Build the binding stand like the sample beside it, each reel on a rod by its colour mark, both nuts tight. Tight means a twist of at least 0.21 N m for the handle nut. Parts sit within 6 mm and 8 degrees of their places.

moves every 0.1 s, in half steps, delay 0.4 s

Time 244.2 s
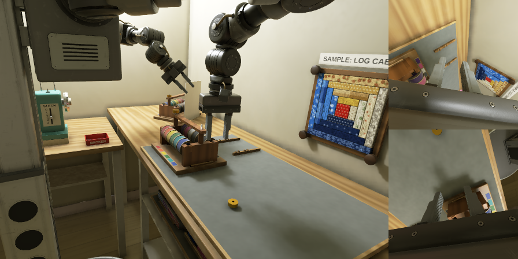C518 R516564415500600500403500475042e546469368 L493544523571571501571429503030e407485573

R523570437500466500500e479536437
R515560457500474500500e485530463
R509546476499474498500e494522481
R504526492501444497500e497512497
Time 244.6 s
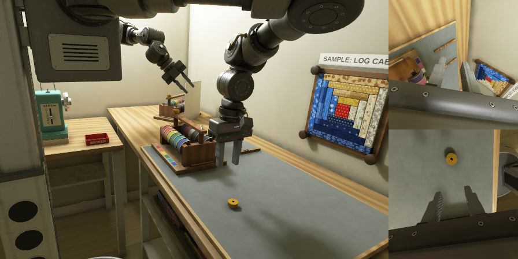C518 R523577397500600500413500450042e543479348 L494543523571571501571429503030e407485573

R502508499502408499500
R499500503500386500500e499504498
R497498499500380500500
R499500498500380500500
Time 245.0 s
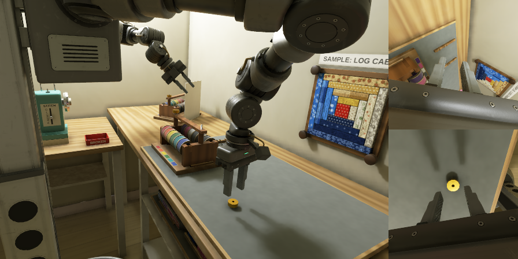C518 R526591388500600500428500430042e540486340 L494543523571571501571429503030e408485573

R500498500500382500500
R501500502500382500500
R501500502500390500500
R500500500500428500500
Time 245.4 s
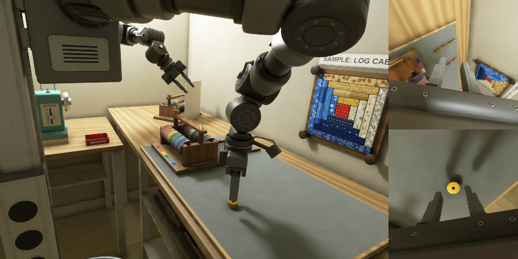C518 R526591387500600500499500400042e540486339 L493544523571571501571429503030e408485573

hold
hold
hold
hold
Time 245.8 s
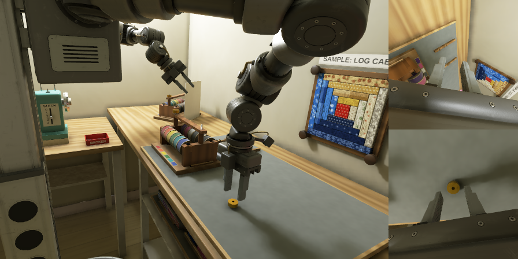C518 R526591388500600500564500423042e540486339 L494543523571571501571429503030e408485573

R500520500
R500538500
R500544500
R500532500501500497460
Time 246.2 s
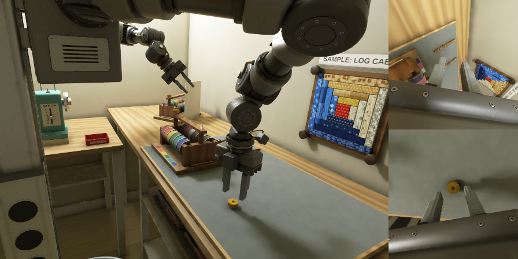C518 R526591388500600500573500432042e540486339 L494543523571571501571429503030e408485573

R500520500499500498460
R498508501500500500460
R498500501500500500471
hold
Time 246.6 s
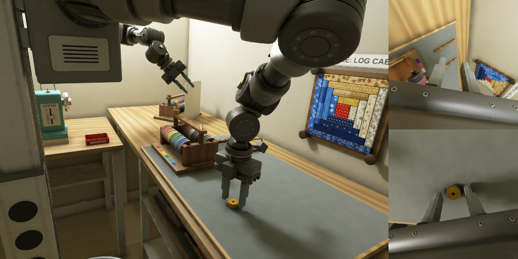C518 R526598388500600500573500432042e540491341 L494544523571571501571429503030e408485573

hold
hold
R500500500
hold
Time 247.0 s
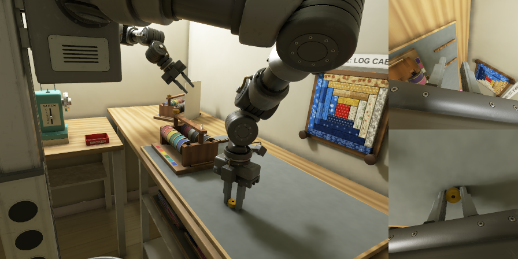C518 R526599388501600500573500432027e540492341 L494544523571571501571429503030e408485573

hold
R497470505500492500500
R494438515500484500500e509456503
R488416534500474500500
R480414553500466500500
R473416570500460500500
R471420577498458501500
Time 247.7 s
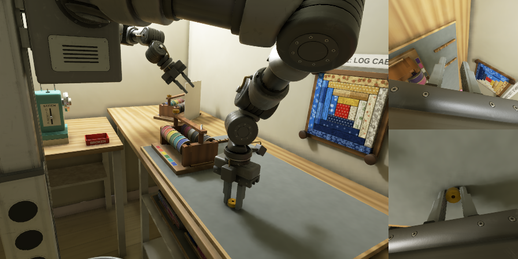C518 R526598388501600500574500433027e540491341 L494544523571571501571429503030e408485573

R470426580498460501500
R469430582501460502500e510442600
R467434583501462502500
R467436585500460500500
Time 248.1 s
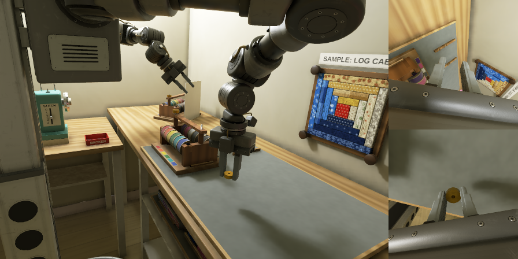C518 R522580398501600501587500452027e543480349 L493543523571571501571429503030e408485573

R467440589500460500500
R464446594500460500500
R464456594500462500500
R465470590500464500500
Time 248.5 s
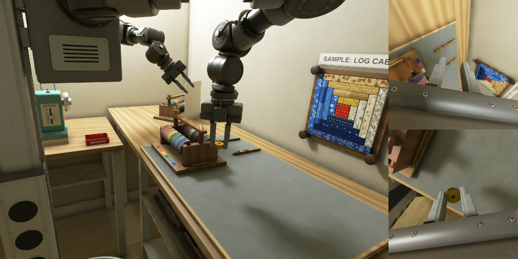C518 R516566414500600501598500478027e546469369 L494544523571571501571429503030e408485573

R474496568500470500500e482492572
R484516541501478502500e489508544
R495518516
hold
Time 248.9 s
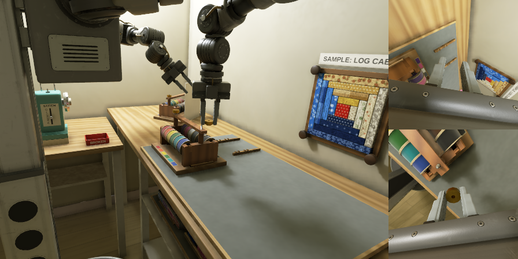C518 R508554435501600500600499509027e541459394 L494544523571571501571429503030e408485573

R499502498502500499500
hold
hold
R500502500
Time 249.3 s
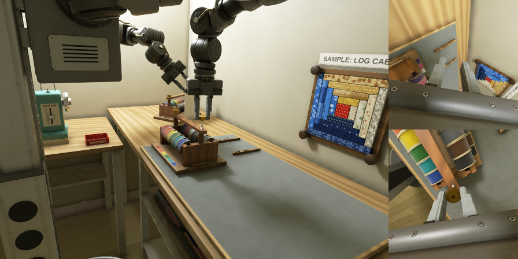C518 R505556443500600500598500522027e540460401 L494544523571571501571429503030e408485573

R500506500
R500510500
R500512500
R500512500
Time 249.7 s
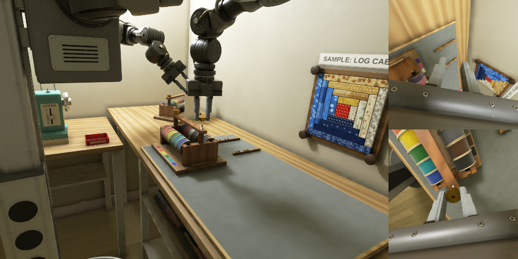C518 R505556443500600501598500522027e540461400 L493543523571571501571429503030e408485573

R500512500
R500510500
R500510500
R497512499
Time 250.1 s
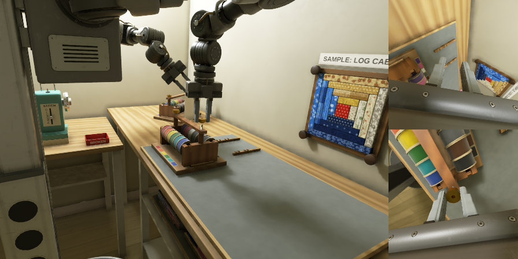C518 R505558443500600501598500522027e540462401 L494544523571571501571429503030e408485573

R497512499
R500512500
R500512500
R500508500
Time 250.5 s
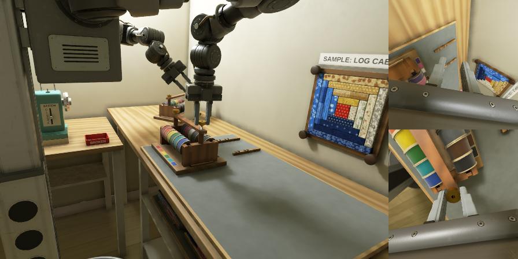C518 R505560443500600501598500522027e540464401 L494544523571571501571429503030e408485573

R500500500
hold
hold
hold
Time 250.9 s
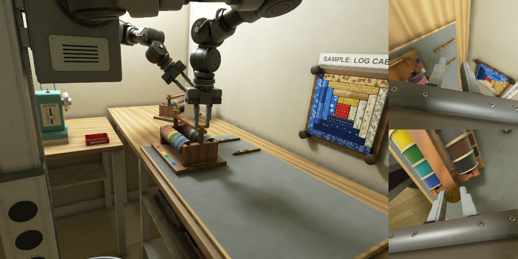C518 R505563443500600501598500522026e540466402 L494543523571571501571429503030e408485573

hold
hold
hold
R500500500500546500500
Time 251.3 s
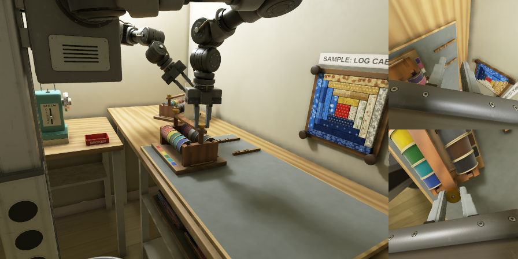C518 R505563443500600501598500522026e540466401 L494544523571571501571429503030e408485573

R500500500500592500500
R500500500500616500500
R500500500500618500500e499504503
R500500500500618500500
R500500500500618500500
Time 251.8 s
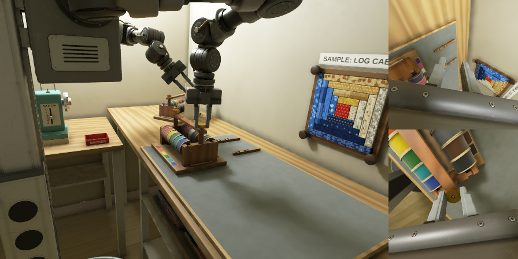C518 R505563443500600501600500502026e540466401 L493544523571571501571429503030e408485573

R500500500500618500500e500504500
R500500500500618500500e497484505
R500500500500618500500e497484505
R500500500500618500500
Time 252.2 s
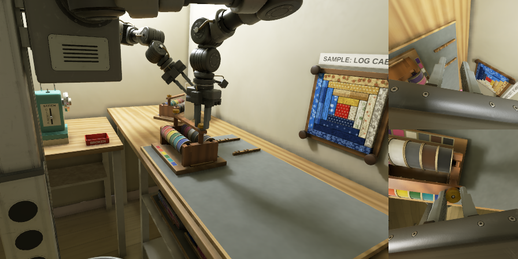C518 R505563443500600500569500427026e541468401 L493543523571571501571429503030e408485573

R500500500500618500500e503502497
R500500500501618502500
R500500500500618500500
R500500500500618500500
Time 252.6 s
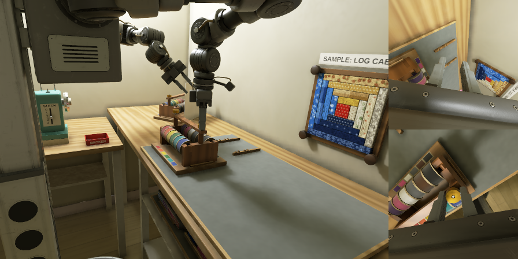C518 R505563442501600500493500400026e540466402 L493543523571571501571429503030e408485573

R499500498500620500500e503506495
R499500498500618500500e501496497
R500500500500618500500e497480505
R498500501500612500500
